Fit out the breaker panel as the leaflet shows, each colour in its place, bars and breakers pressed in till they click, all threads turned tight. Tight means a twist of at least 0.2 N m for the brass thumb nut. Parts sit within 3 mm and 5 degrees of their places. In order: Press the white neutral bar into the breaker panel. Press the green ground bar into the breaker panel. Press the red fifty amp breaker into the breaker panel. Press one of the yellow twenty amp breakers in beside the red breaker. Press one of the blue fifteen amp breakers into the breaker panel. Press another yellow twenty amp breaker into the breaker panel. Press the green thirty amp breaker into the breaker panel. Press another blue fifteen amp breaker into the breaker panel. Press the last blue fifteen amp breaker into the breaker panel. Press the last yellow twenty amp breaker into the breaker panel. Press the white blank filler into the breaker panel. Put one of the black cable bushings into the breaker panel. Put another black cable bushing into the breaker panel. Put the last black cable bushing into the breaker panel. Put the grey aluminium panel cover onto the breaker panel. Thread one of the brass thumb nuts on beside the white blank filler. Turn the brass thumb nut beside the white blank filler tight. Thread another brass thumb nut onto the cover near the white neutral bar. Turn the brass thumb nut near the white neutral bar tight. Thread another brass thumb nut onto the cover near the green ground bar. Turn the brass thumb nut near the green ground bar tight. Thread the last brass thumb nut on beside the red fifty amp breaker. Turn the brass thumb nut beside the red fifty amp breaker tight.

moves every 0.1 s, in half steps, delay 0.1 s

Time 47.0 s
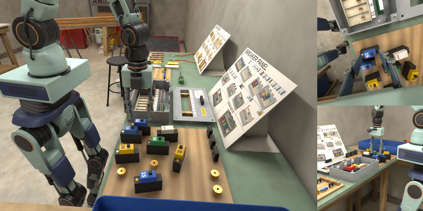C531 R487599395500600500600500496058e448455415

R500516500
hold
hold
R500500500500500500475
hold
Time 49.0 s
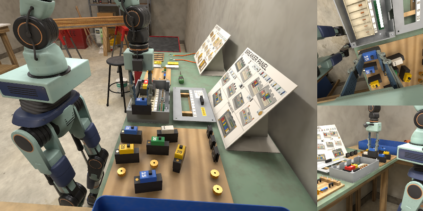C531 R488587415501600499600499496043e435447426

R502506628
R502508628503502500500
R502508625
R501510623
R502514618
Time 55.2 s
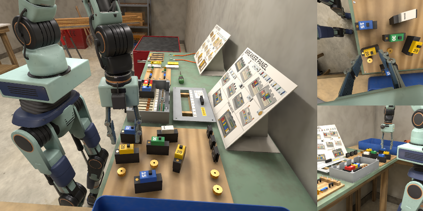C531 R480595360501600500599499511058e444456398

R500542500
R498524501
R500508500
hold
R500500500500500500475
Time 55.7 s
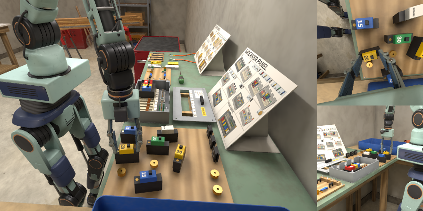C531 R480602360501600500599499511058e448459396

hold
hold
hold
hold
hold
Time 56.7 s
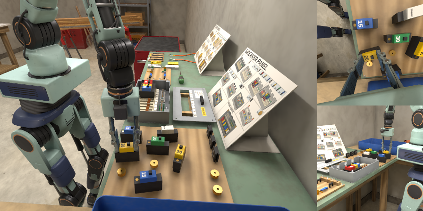C531 R480596360501600500599499511043e444456398

R504416539500502500500
R506432572500504500500
R506456600501506502500
R509480617501506502500
R511494621501506502500
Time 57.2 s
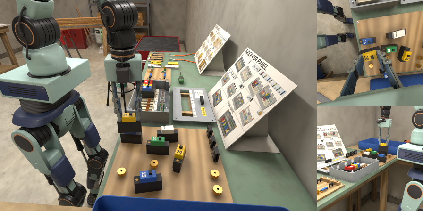C531 R482581381501600500600499507043e431446413

R511500623
R510500622503506500500
R510500622503506500500
R511500623502506499500
R510500622500506500500
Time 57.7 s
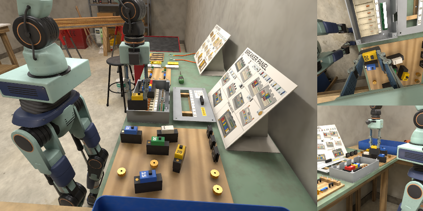C531 R485582415500600500600500502043e428445423

R510500622503506500500
R511504623503506500500
R511508623502506499500
R510520612502506499500
R508534598503506500500
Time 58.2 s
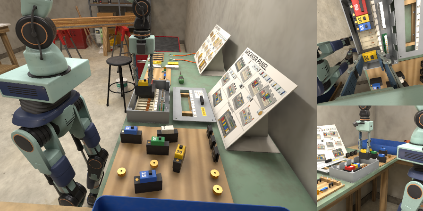C531 R487584447500600500600500497043e432447435

R506548565
R503552535
R501536512
R500518500
R500506497
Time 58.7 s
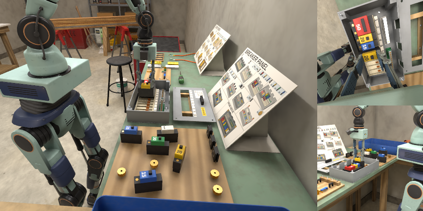C531 R488594457500600501600500495043e440452441

hold
hold
R500510503
R500522507
R500528507499500498500
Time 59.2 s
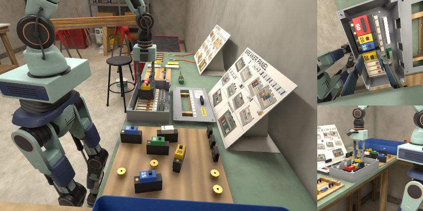C531 R488597458500600501600500495043e442454442

R500526503
R499522498
R500522500
R500522500
R500528500
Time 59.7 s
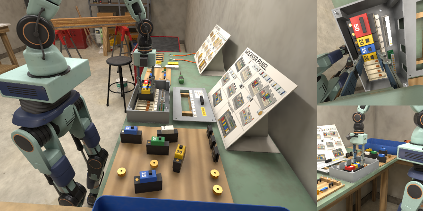C531 R488601458501600501600499495043e446456444

R500530500
hold
hold
R500514500
R500500500
R500498500
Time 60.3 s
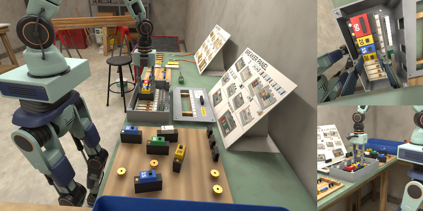C531 R488601458501600501600500495043e445456444

R500496500
hold
hold
R500498500500500500511
hold
R500498500
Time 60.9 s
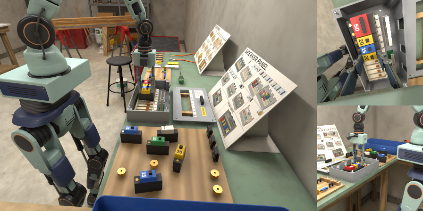C531 R488601458501600501600499495054e445455444

hold
R500486500
R500464497
R504452475500500500504
R511458437
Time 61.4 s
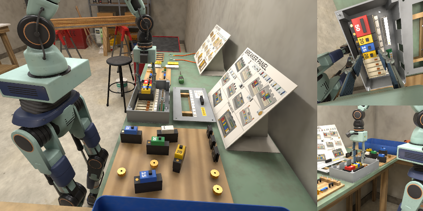C531 R489594456501600501600499495054e440452441

R517472408
R521484390
R522492385
R522496385
R522496387
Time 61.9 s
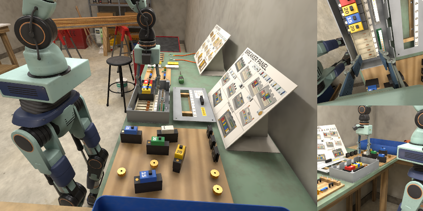C531 R494590428501600501600499495058e440450428

R520496386
R522498387
R522498387
R522496385
R522496387
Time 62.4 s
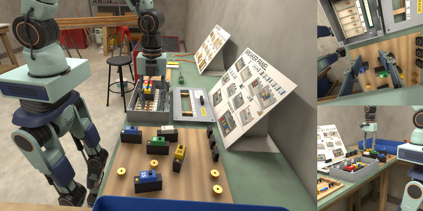C531 R500589397500600501600500495058e445453416

R522498387e518520447
R520504391e520522446
R517510411
R512518439
R508522467
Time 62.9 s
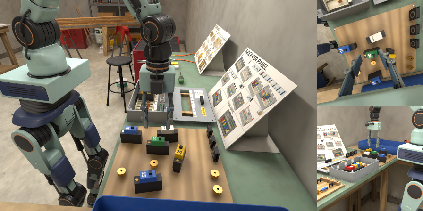C531 R504590371500600501600500495058e451459403

R503516488
R499508498
hold
hold
hold
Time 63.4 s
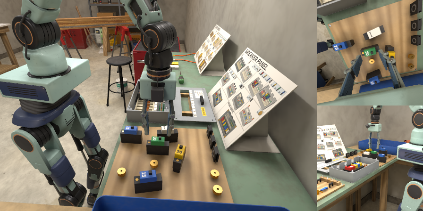C531 R505593370501600500600499495058e452460402

R500520500
R500540500
R503548500
R501540502
R500524500
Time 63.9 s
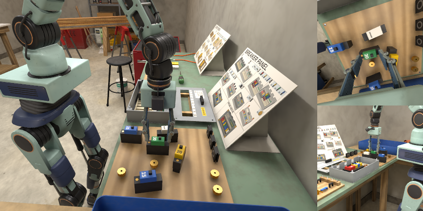C531 R505601370500600500600500495058e456464400

hold
hold
R500498500500500500475
R500500500
hold
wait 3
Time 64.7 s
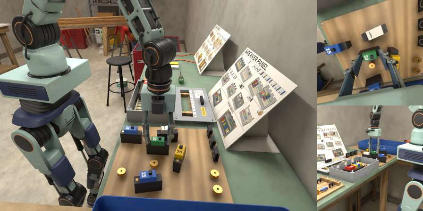C531 R505602370501600500600499495057e457465399

hold
hold
hold
hold
hold
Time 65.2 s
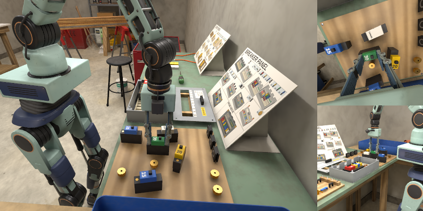C531 R505602370501600500600499495043e457465399

hold
R500474500
R500444503
R497422517
R492418536
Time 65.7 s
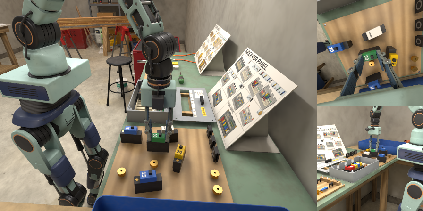C531 R505595370501600500600499495043e452460403

R487432567
R480458594
R477482611
R476498617
R475506615
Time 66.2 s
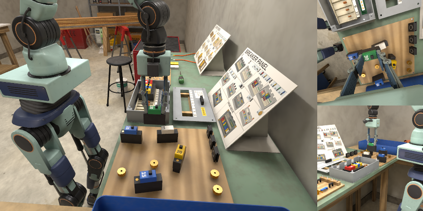C531 R500582393501600500600499495043e440450416

R476506617
R476504617
R475506618
R475508615
R475510615
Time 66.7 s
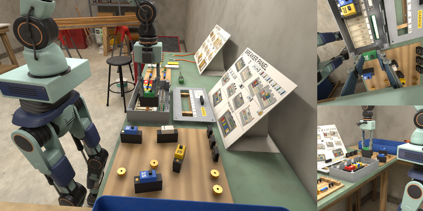C531 R493584424501600500600499495043e435448428

R477516611
R479524600
R485536571
R492540540
R498530514
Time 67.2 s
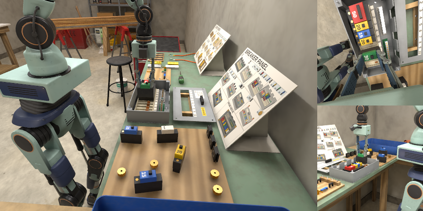C531 R488591449500600500600500495043e439451437

R500516503
hold
hold
hold
R500512503
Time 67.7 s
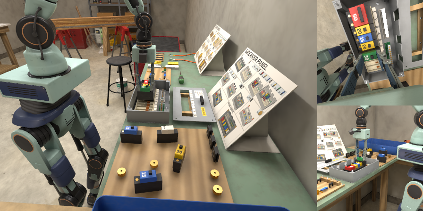C531 R488594450500600501600500495043e440452438

R500524507
R500528507
R500524503
R499524498
R500522500
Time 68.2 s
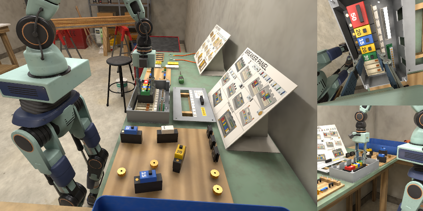C531 R488601451500600501600500495043e445455440

R500522500
R500528500
R500530500
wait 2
R500514500
R500500500
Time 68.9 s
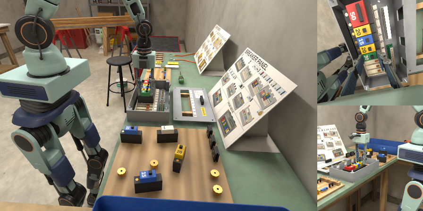C531 R488601451500600501600500495043e446455440

R500496500
hold
hold
R500498500500500500511
hold
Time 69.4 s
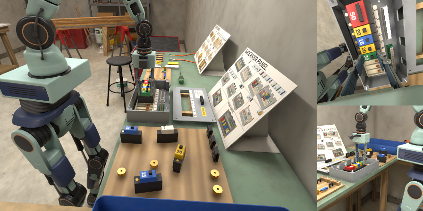C531 R488601451501600501600500495044e445455440

hold
hold
R499486498
R499460496
R497450472500500500504
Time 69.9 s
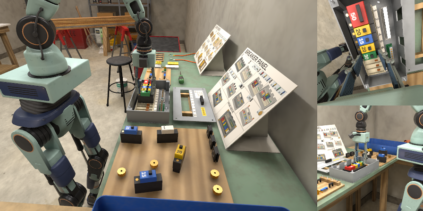C531 R488597451501600501600499495054e442453439

R492458432500502500500
R488472399
R488484385
R486492383498502501500
R485494382
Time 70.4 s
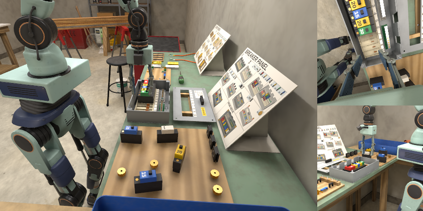C531 R485589425501600501600499494058e435447427

R487494381
R487496381500502500500e495498449
R487500381
R486502383
R488508402497502500500
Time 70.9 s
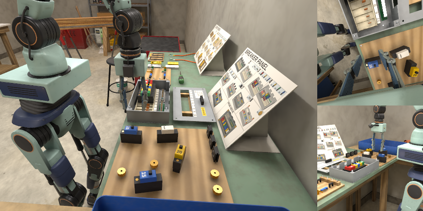C531 R481589393501600501600499493058e434448413

R492516432
R496520461
R501516484
R500510497
hold
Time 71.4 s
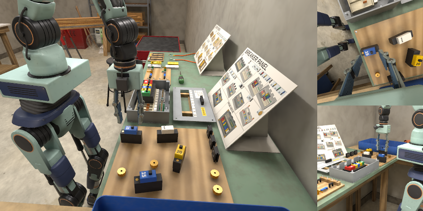C531 R480593383501600500600499492058e437450408

hold
hold
R500520500
R500540500
R500548500
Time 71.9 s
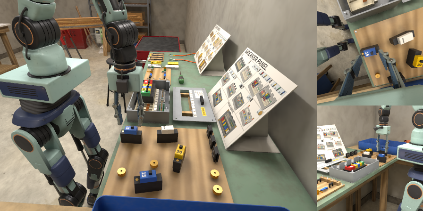C531 R480597383501600500600499492058e441452407

R502540499
R501524502500500500500
hold
hold
R499500498500500500475
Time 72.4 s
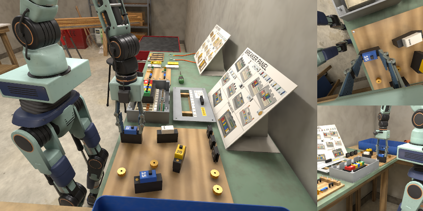C531 R480602384501600500600499492058e445455405

R499500498
hold
hold
hold
hold
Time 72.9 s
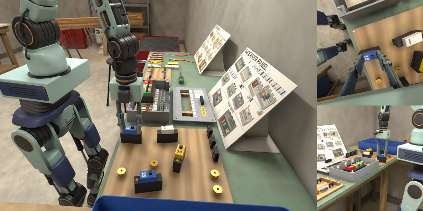C531 R480602383501600500600499492043e445455405

hold
hold
R501472502
R502442509
R504426532
